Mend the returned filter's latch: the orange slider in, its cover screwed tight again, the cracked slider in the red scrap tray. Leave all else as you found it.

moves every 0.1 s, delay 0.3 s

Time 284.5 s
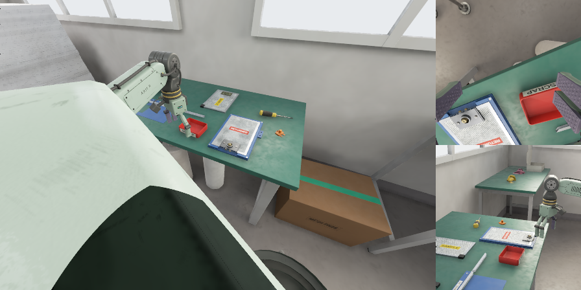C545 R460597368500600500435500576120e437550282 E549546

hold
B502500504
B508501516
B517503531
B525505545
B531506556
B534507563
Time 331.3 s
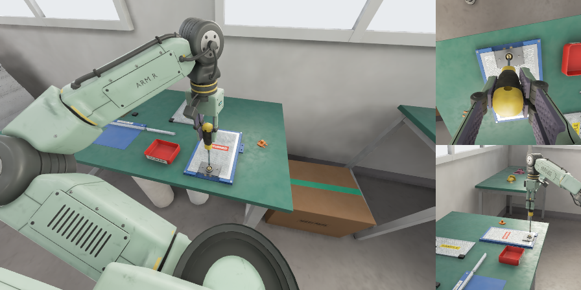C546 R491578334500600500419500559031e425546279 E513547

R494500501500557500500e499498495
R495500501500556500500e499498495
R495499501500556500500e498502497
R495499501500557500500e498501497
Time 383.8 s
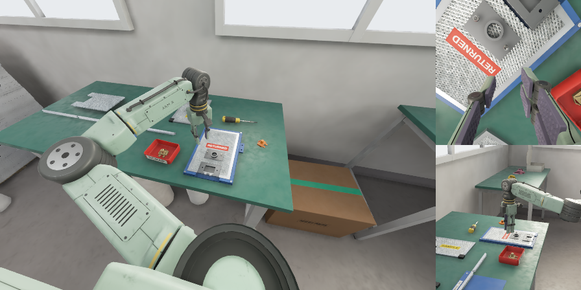C546 R488611366499600500408499461036e432563300 E513547

R560499508501530499500e538497533
R562499508501531499500e543498533
R562500508500531500500e546500531
R560500508500531500500e546501527
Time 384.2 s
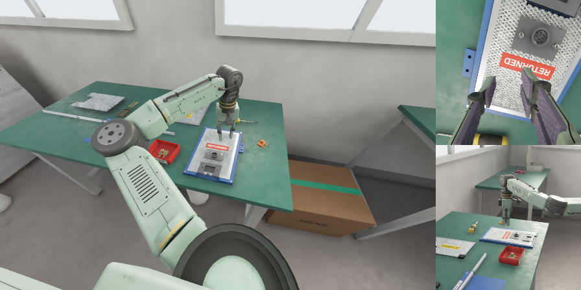C546 R515611369500600499400500507036e448564316 E513547

R558502508501531499500e545503523
R550505507501527499500e541504518
R533512505501517499500e526507511
R515518503501506500500e511508505
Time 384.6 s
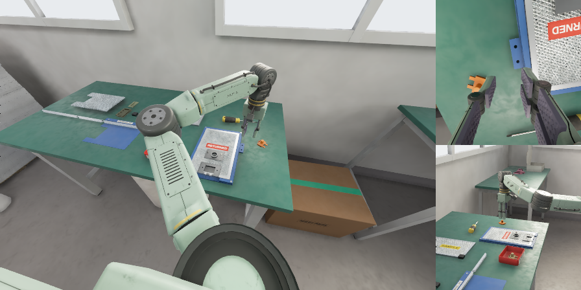C546 R542611373499600499415500552036e468564328 E513547

R503513501
R500504500
hold
hold
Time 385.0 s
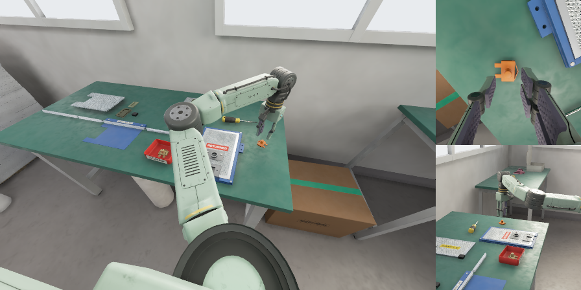C546 R555616374499600500428499570036e476567331 E513547

R500507500500501499500
R500513500
R500514501500501500500
R500513500
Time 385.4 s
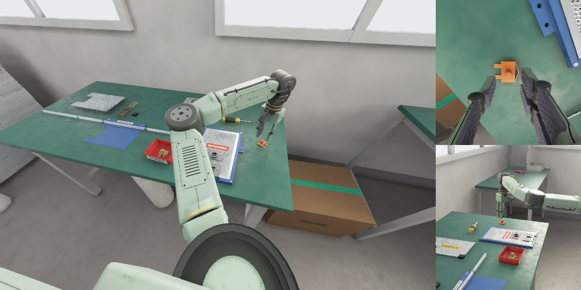C546 R554617374500600500428499569036e476568331 E513547

R500512500
R500510500
R500506500
hold
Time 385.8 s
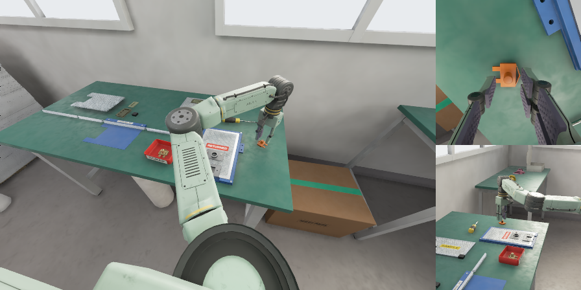C546 R554623374500600500429500570036e475571332 E513547

hold
R499500500499500500473
hold
hold
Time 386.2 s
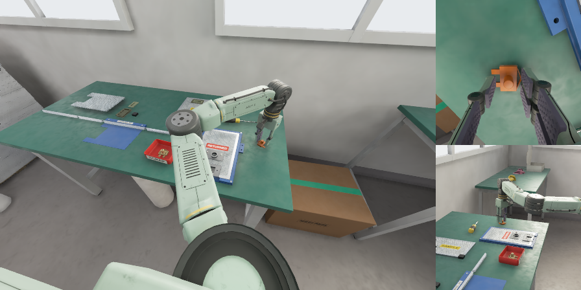C546 R555625374500600500429500570036e475572332 E513547

hold
hold
hold
hold
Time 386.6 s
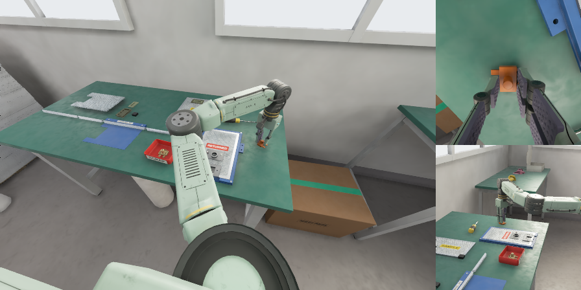C546 R554625374500600500429500570017e475572332 E513547

hold
R500500500501500500496
hold
R500500500500500500500
hold
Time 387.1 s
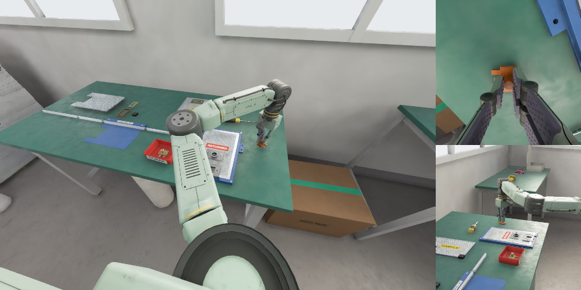C546 R554625374500600500429500570012e475572332 E513547

hold
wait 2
R500487500
R498473499500501500500e499484498
R487466491500506500500e488482494
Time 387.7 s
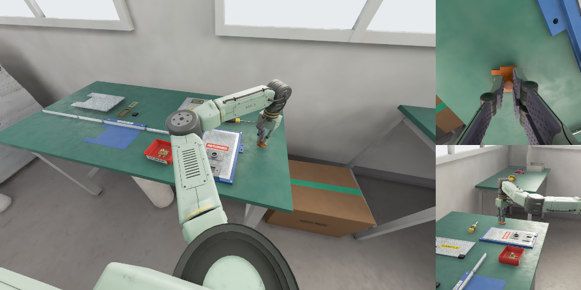C546 R554625374500600500429500570012e475572332 E513547

R474466482500513500500e474484488
R461479475499518500500e459493481
R451492469499522500500e451498475
R449499466499524500500e449492468
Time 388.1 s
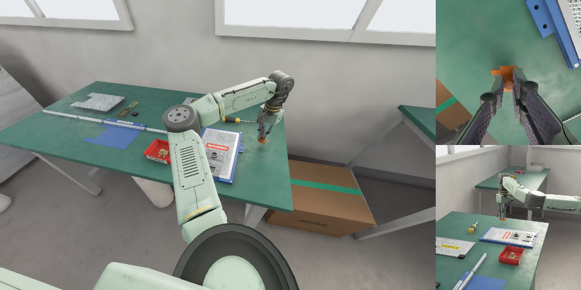C546 R550614372500600501434500575012e469565329 E513547

R447500465499525501500e449493463
R448500466499524501500e453504462
R447500465499525500500e454500455
R447500465499525500500e457494449
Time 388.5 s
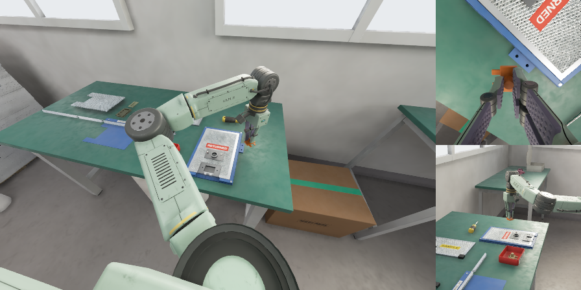C546 R532609360501600501458499591012e452563319 E513547

R448500465499524501500e461501448
R450501467499524501500e466501446
R455505471499522500500e472499446
R471515481499514500500e483504464
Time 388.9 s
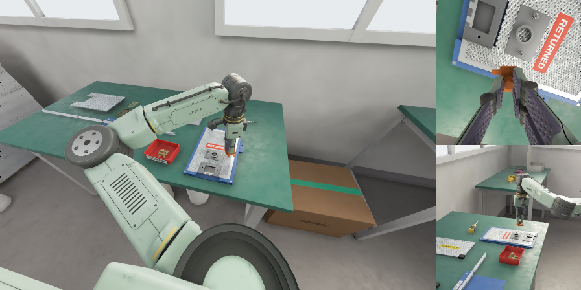C546 R507609343500600501498499600012e428563294 E513547

R486524491
R496523497
R499515499
R500507500
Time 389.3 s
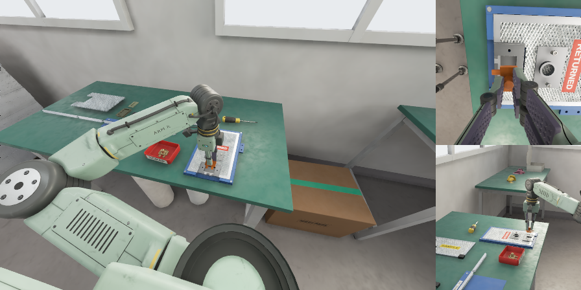C546 R491613333500600500524499597012e419566278 E513547

R500502500500501500500
R501500500
R501500500500500500500
hold
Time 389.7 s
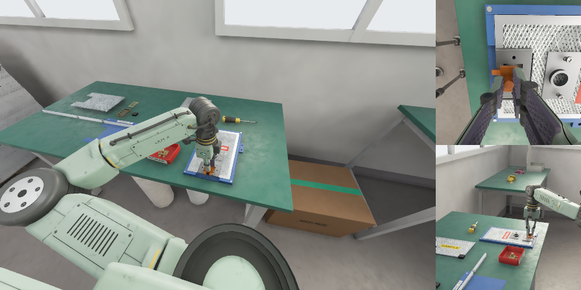C546 R490619333500600500524500597012e419568278 E513547

hold
R499501500
hold
R500501501
hold
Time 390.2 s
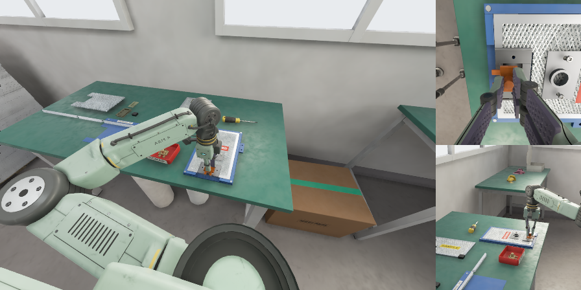C546 R490619333500600500525500597012e419568278 E513547

hold
hold
R500501500
R500503500
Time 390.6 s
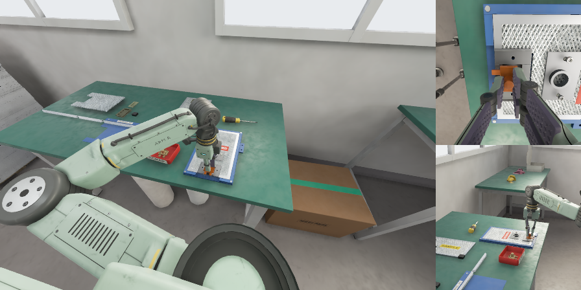C546 R490620333500600500525500597012e419568278 E513547

R500505500
R500505500
R500504500
R500504500
R500504500
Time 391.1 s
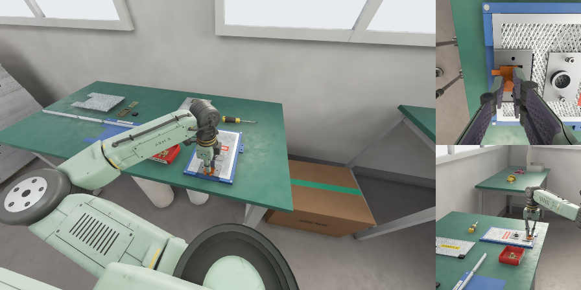C546 R490621333500600500525500597012e419569278 E513547

hold
R500500500
hold
hold
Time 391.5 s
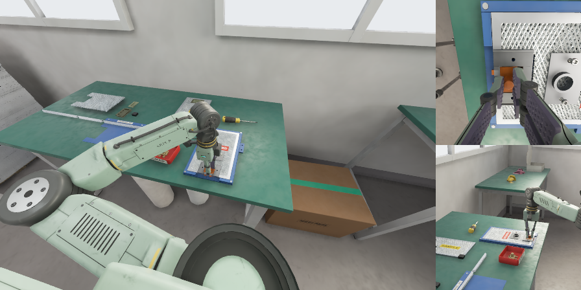C546 R490623333500600500525500597012e419570278 E513547

hold
hold
hold
R500500500500500500518
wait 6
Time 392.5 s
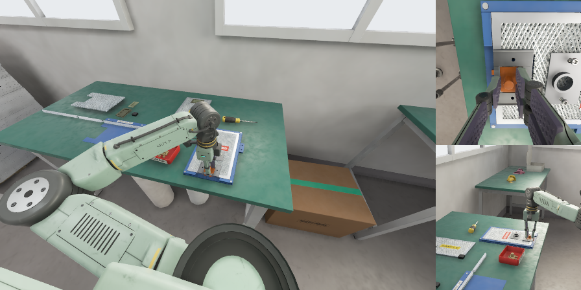C546 R490623333500600500525500597029e419570278 E513547

hold
R500488500
R500477500500497500511
R501478504500483500500
R502486508500468500500e505482505
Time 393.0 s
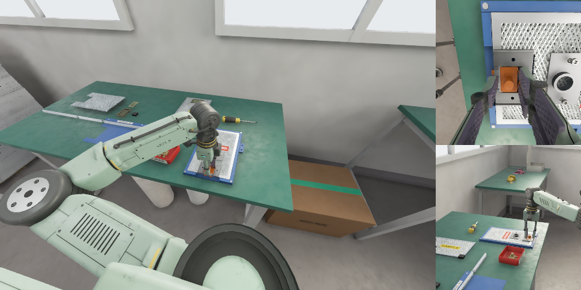C546 R490621333500600500525500597030e419569278 E513547

R502493510500457500500e505480504
R502497510500452500500e505482504
R503499510500450500500e506483505
R503500511500449500500e507482505
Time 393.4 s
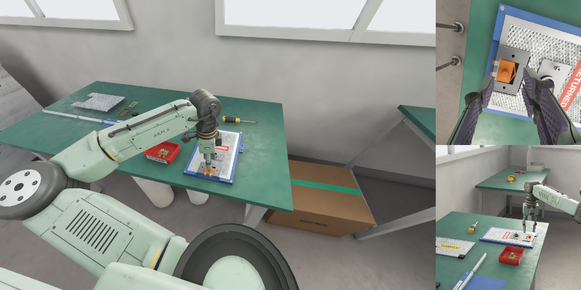C546 R491614336500600500482500598041e421562280 E513547

R502500512500448500500e507483505
R503500511500449500500e507484505
R503500511500449500500e507483504
R502500511500449500500e508483504
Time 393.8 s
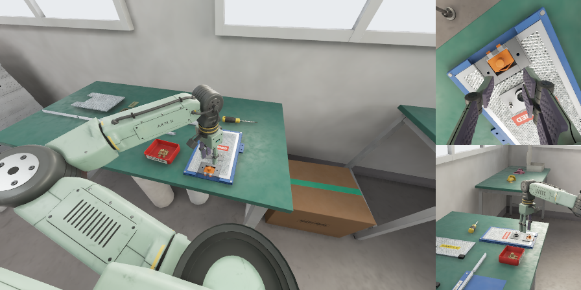C546 R492613340500600500418500558041e424554282 E513547

R502500511500448500500e504498507
R503500511501448500500e503504509
R503500512501449500500e504498507
R503499511500449500500e504502509
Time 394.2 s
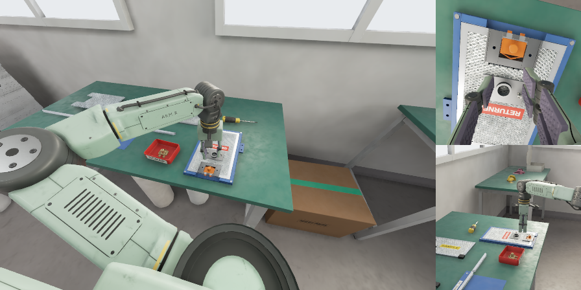C546 R493613345500600499401500484041e427549285 E513547

R503500510500450500500
R503501511500451500500e504499507
R502503508500463500500e501508507
R501506505500477500500e499510505
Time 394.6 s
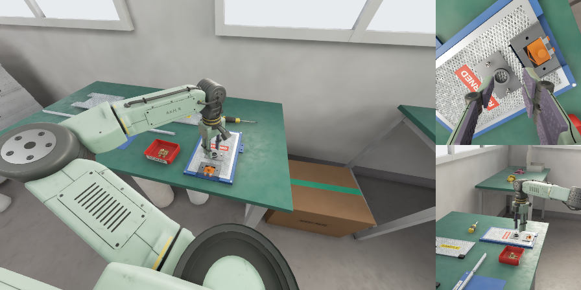C546 R495613350500600500440500420041e429549288 E513547

R500505503501489500500
R500502501
hold
hold
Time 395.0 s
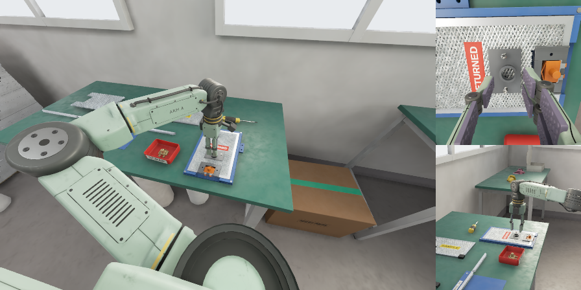C546 R495615353500600500475500403041e429551291 E513547

R500508500
R500515499
R501518500
R500515500
